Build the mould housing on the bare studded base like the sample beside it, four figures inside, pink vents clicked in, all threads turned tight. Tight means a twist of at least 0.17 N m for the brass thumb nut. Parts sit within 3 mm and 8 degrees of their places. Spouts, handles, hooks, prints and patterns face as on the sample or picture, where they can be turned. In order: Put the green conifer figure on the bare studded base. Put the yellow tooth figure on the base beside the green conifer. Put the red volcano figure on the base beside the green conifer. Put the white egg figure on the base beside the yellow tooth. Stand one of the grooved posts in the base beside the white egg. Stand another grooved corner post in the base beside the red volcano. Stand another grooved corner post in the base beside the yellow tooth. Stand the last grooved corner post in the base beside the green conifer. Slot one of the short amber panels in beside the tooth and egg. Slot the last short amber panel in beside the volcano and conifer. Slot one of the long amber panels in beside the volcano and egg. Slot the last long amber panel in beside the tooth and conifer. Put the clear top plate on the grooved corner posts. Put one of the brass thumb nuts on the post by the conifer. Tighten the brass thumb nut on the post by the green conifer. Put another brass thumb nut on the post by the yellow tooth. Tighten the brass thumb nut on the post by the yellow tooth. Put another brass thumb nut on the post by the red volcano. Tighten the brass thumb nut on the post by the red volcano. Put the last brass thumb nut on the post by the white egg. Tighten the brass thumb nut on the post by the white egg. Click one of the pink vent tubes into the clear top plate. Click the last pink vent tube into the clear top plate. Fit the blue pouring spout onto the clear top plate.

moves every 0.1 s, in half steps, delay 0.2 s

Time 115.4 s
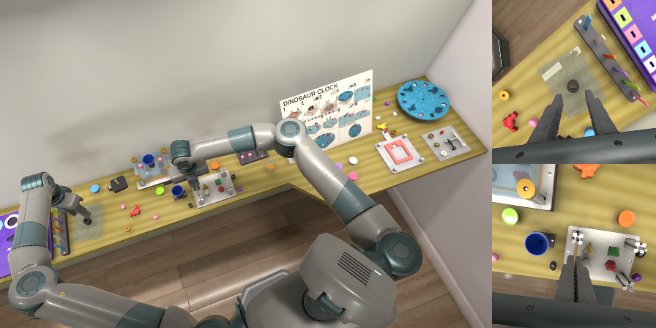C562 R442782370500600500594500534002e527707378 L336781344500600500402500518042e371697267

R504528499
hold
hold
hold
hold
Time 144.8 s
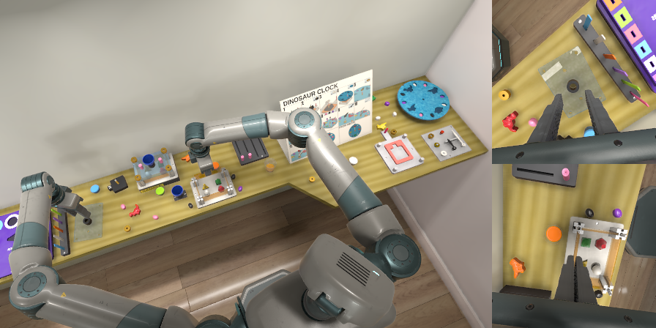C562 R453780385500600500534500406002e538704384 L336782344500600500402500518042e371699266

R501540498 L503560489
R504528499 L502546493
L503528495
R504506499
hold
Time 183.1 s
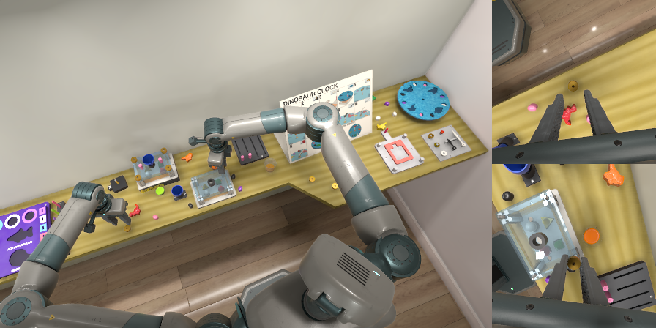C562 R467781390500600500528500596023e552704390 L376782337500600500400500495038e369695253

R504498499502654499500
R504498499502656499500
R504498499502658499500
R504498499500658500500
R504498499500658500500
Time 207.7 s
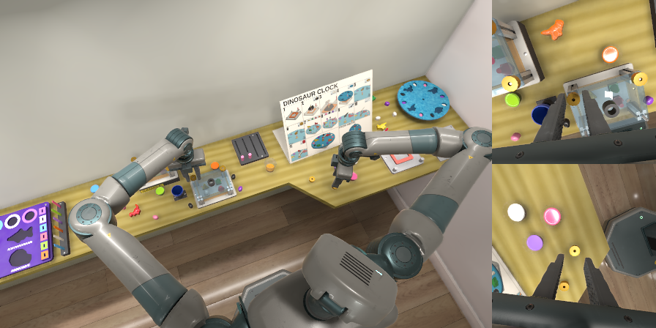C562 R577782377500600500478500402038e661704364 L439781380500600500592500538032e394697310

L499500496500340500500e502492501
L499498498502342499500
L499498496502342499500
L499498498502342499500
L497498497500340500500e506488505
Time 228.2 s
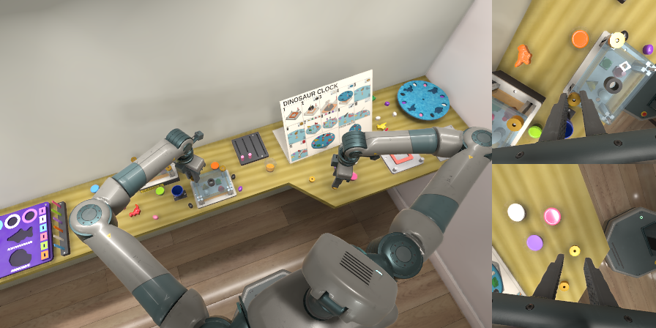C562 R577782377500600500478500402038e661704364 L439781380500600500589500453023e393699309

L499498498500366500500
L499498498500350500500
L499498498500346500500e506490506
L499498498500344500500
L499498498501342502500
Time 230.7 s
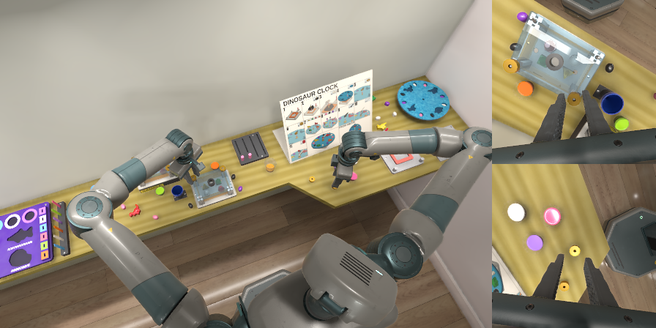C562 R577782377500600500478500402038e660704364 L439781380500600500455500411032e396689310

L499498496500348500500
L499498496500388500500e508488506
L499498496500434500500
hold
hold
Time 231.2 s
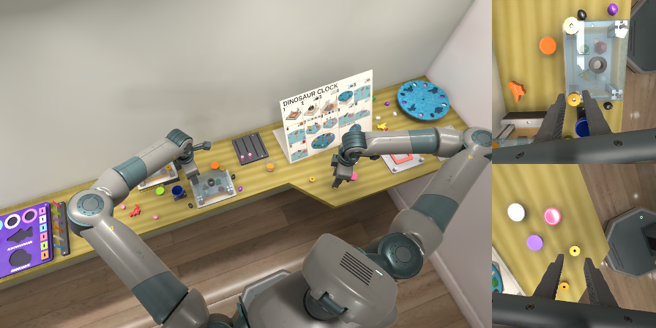C562 R577782377500600500478500402038e661704364 L439781380500600500555500417032e397685311

hold
hold
R505516496 L499498498500502500468
R509536495 L499498498500514500500
R513556494 L499498498500552500500
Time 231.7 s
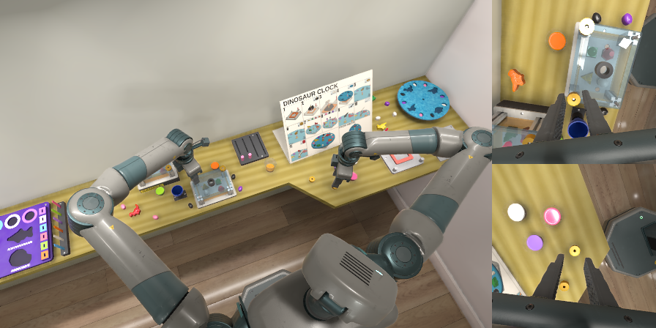C562 R577782377500600500478500402038e661704364 L439781380500600500561500421032e397685311

R513566494 L499498498500594500500
R509560495 L499498498500628500500
R505548496e497512503 L499498498500646500500e496520501
R501528498 L499498498500652500500
L499498498500654500500
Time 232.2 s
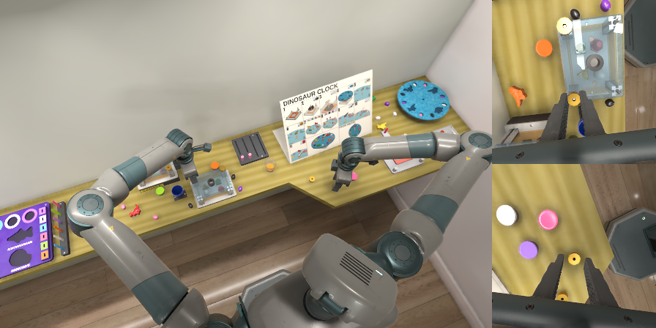C562 R579793376500600500478500402038e661708363 L439781380500600500519500402021e396688311

L499498498500656500500
L499498498500656500500e499516502
L499498498500656500500
L499498498500656500500
L499498498500656500500
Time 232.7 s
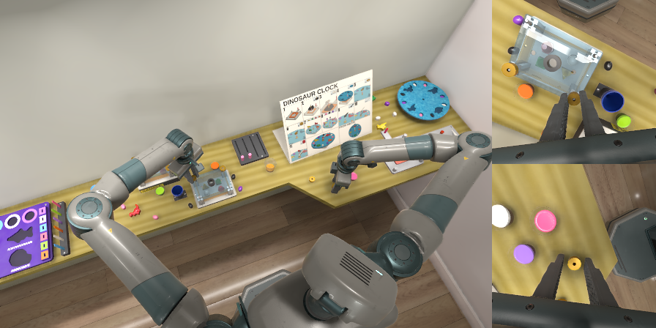C562 R579796376500600500478500402038e661708364 L439781380500600500426500433021e395690310

L499498498500656500500
L499498498500656500500e498514501
L499498498500656500500
L499498498500656500500
L499498498500656500500
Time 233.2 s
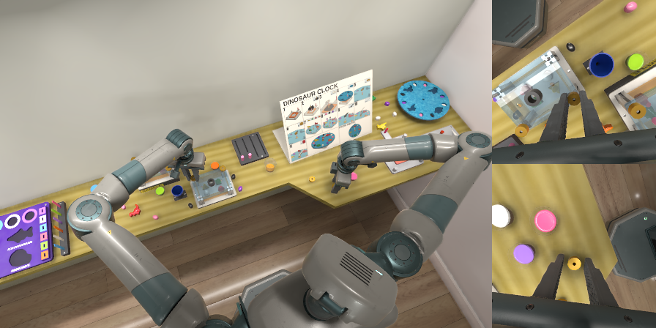C562 R579796376500600500478500402038e661708364 L439781380500600500404500529021e394693310

L499498498500656500500e501512504
L499498498500656500500
L499498498498656501500
L499498498498652501500
L499498498498632501500
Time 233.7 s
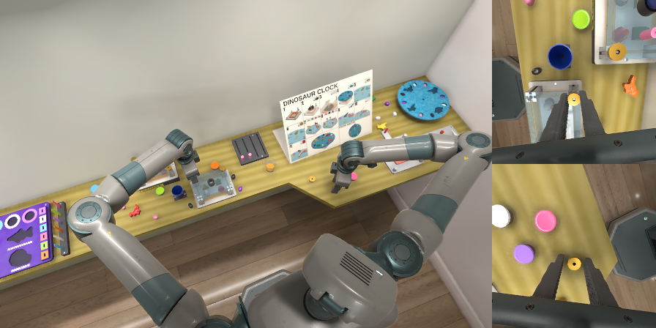C562 R579796376500600500478500402038e661708364 L439781380500600501475499597021e394696309

L499498498498606501500
L499498498500568500500e504504505
L499498498500538500500
hold
hold
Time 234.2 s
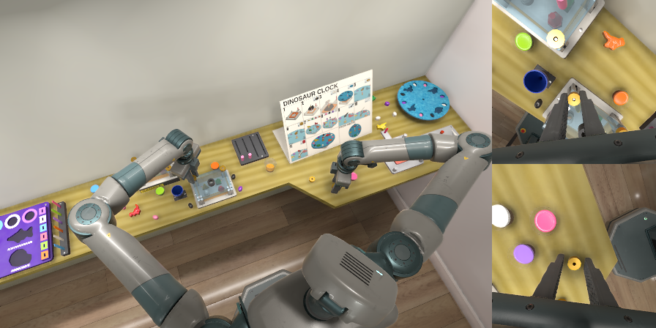C562 R579796376500600500478500402038e661708364 L439781380500600500546500589021e393697309

hold
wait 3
R499498496
hold
hold
hold
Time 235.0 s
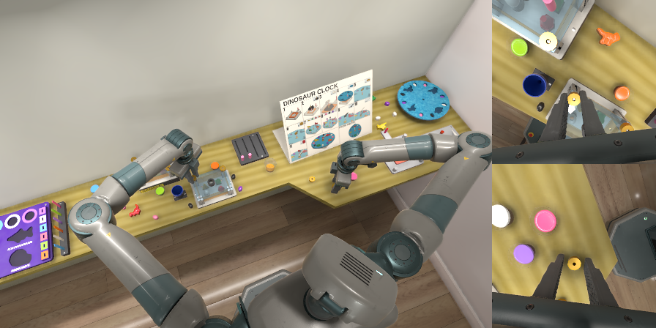C562 R579796376500600500478500402038e661708364 L439781380500600500550500587021e394697309

R499498496500500500462 L499498498500502500510
L499496498
hold
L499492496
R499494498 L498476494
R499488498 L493454492500498500500
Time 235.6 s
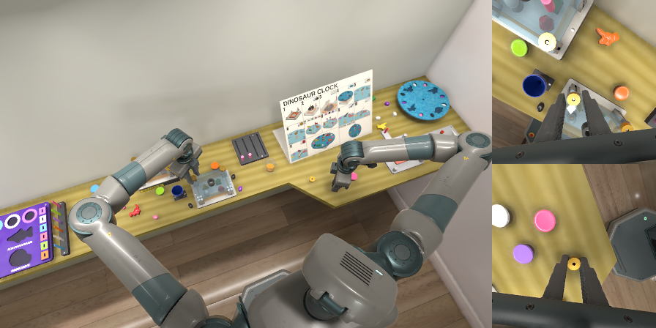C562 R579796376500600500478500402022e661708364 L439781380500600500551500586031e394697310

R498468499 L472436477500490500500
R493444498502498499500 L443430459500478500500
R467420495502488499500 L413444441500466500500e449470424
R435406493502476499500 L388464428500458500500e440482406
R396418490500464500500 L372482424500452500500e440492399
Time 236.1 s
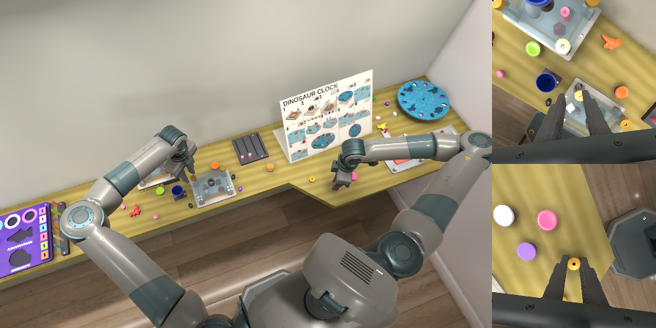C562 R578789376500600500479500402022e661706364 L433771376500600500543500590031e389691303

R369438490500454500500 L363492429500450500500e444500400
R357462490499448498500 L360494434500450500500
R350476490500446500500e338472594 L358492441500450500500
R348484488500446500500e335476584 L358492445500450500500
R348486488501446502500e333480570 L361494451500452500500
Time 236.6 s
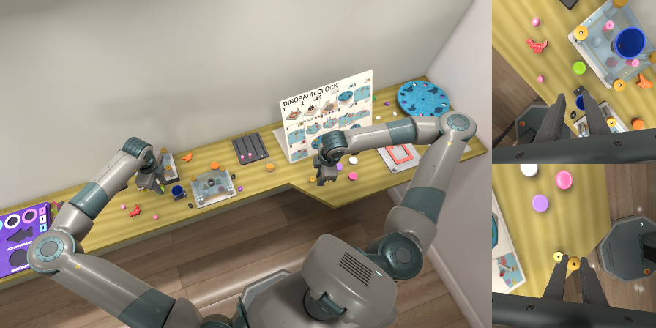C562 R555778375501600500508500400022e639700380 L407768363500600500512500599031e378691283

R346488489499446502500e336484559 L379494460498458501500
R348488488499446502500 L405496471498468501500
R348490488501446502500 L440496483501480502500
R348490488501444502500 L470496492501488502500
R348490488501444502500
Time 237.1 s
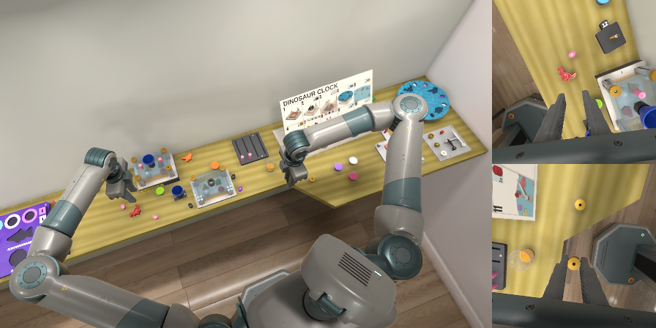C562 R526776373501600500543500410022e608696392 L385768356501600500486500599031e374692272

R348488488501444502500e344498508
R350490488501446502500e343498498
R350488488501446502500e351498491
R350488488501446502500e350504483
R357492490501448502500e361506478
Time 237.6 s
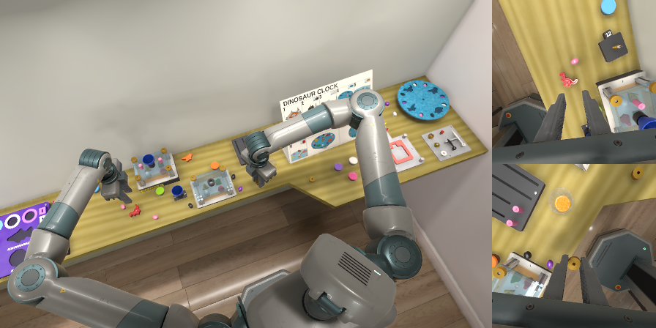C562 R496774372501600500572499431022e577695394 L383768356500600500484500599031e373692271

R383506492501458502500
R417520494501462502500
R455520497501438502500
R481514500501402502500
R496504499501370502500
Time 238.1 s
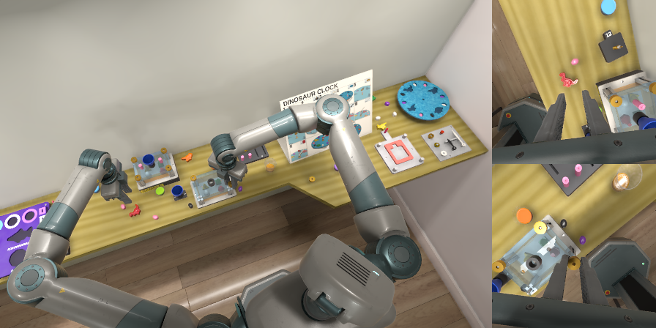C562 R475776370501600500590499457022e557698391 L383768356500600500484500599031e374692271

R501500498500354500500
R501498498500348500500
R502498499500346500500e496506499
R502498499500344500500
R504498499500344500500
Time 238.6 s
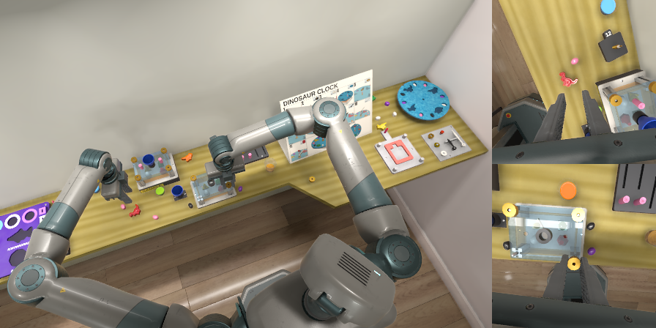C562 R474776370500600500593500536022e556700391 L383768356500600500484500599031e374692271

R504498499500344500500
R504498499500352500500
R504498499500388500500
hold
hold
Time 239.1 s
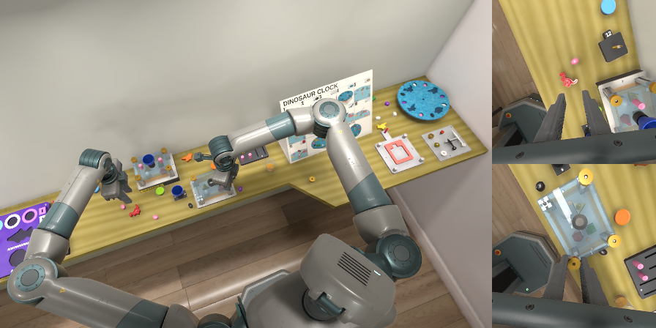C562 R474776370500600500512500599022e556701391 L383768356500600500484500599031e373692271

hold
R502498499
R502498499500498500500
hold
hold
hold
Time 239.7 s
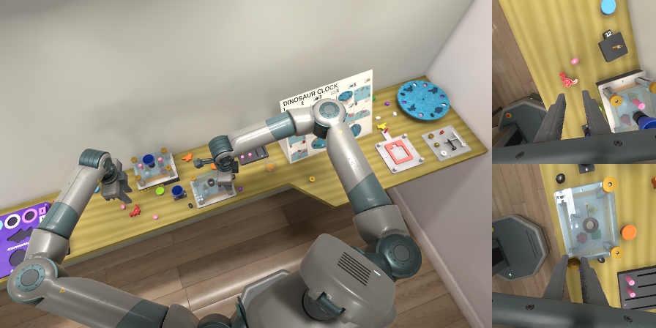C562 R474776370500600500499500600022e556701391 L383768356500600500484500599031e373692271

hold
hold
R504498499
R506498498 L504496499
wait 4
R502500499500490500500 L504498499
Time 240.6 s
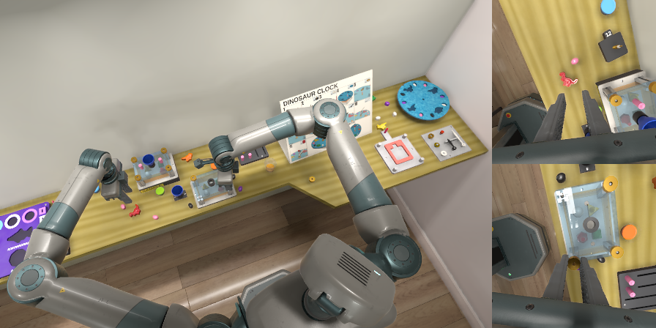C562 R474776370500600500499500600022e556701391 L384768356500600500484500599031e374692271

R502500499500480500500
R502502499500472500500
R502502499500470500500
R504504499500478500500
R504506499500486500500
R504510499
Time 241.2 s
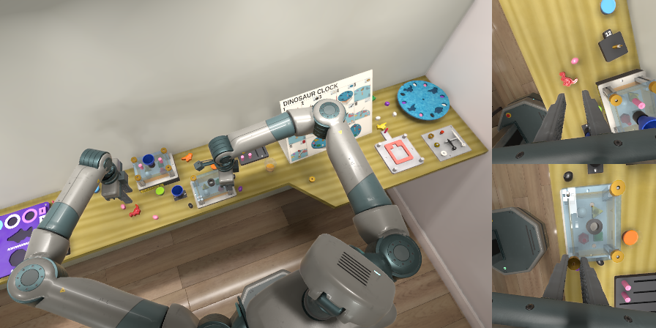C562 R474777370500600500485500599022e556702391 L384768356500600500484500599031e374692271

R502512499
R502514499
R502514499
R504512499
R504506499
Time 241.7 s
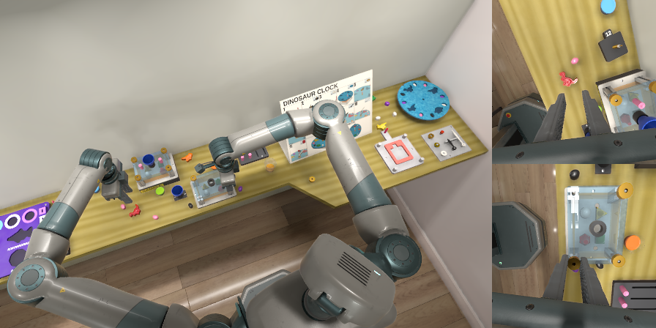C562 R474779370500600500481500598022e556703391 L384768356500600500484500599031e374692271

hold
hold
R504502499500516500500
R504502499500536500500
R504502499500576500500e500500500
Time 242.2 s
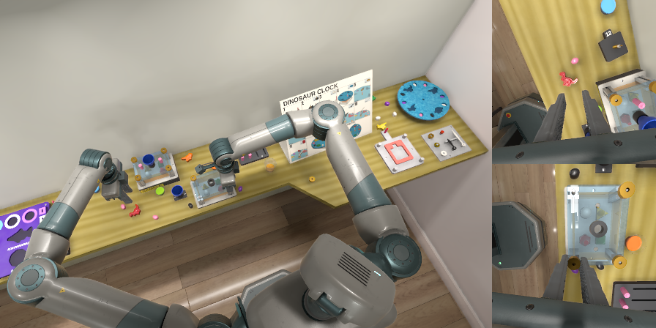C562 R474780370500600500482500598022e556704391 L384768356500600500484500599031e374692271

R504502499500610500500
R504502499500638500500
R504502499500650500500
R504502499500656500500
R504502499500658500500e500498500
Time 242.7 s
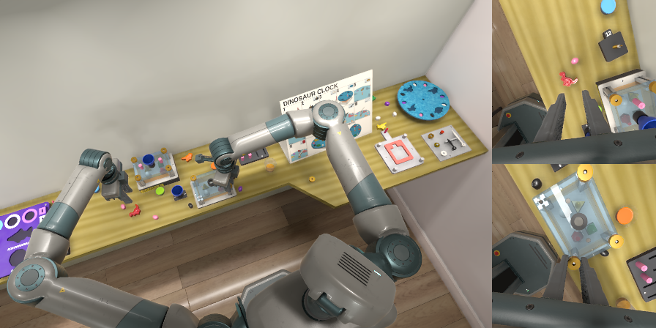C562 R474780370500600500538500592022e556704391 L384768356500600500484500599031e374692272

R503502497502658499500
R503502497502658499500
R503502497502658499500
R503502497500658500500
R501502498500658500500
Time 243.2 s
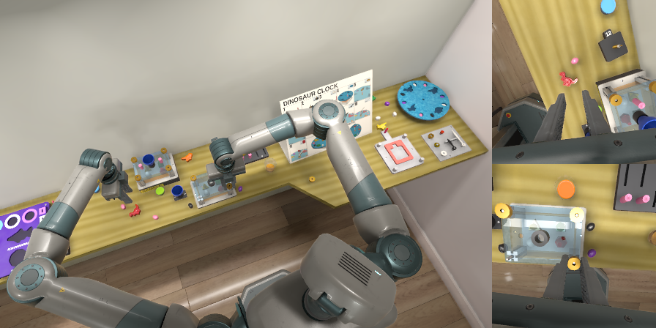C562 R474780371500600500599500515022e556703391 L384768356500600500484500599031e374692272

R501502498500658500500e498498499
R501502498501660502500
R501502498501660502500
R501502498501660502500
R501502498501658502500
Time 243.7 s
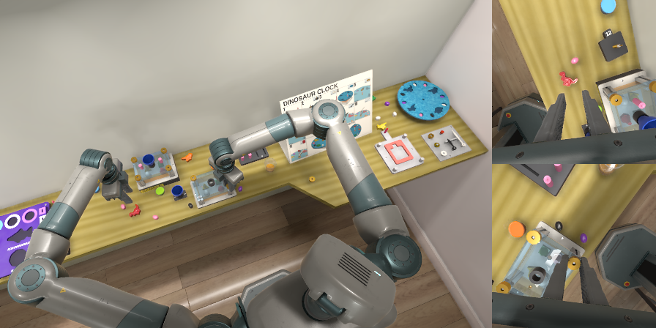C562 R474780370500600500555500416022e556702391 L384768356500600500484500599031e374692271

R502502499501658502500
R502502499500658500500
R502502499500658500500
R502502499500660500500e500494500
R502500499500660500500
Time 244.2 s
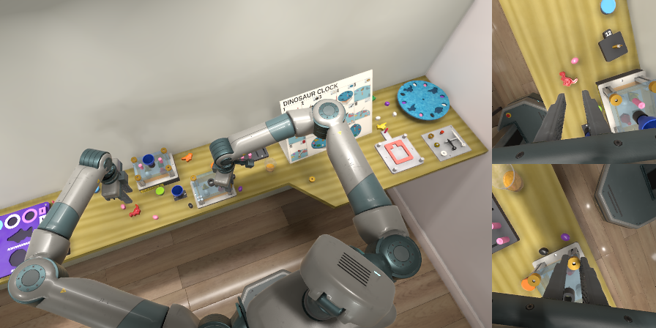C562 R474780370500600500456500410021e556702391 L384768356500600500484500599031e374692271

R502500499502660499500
R502500499502658499500
R502500499502658499500
R502500499500658500500
R502500499500658500500
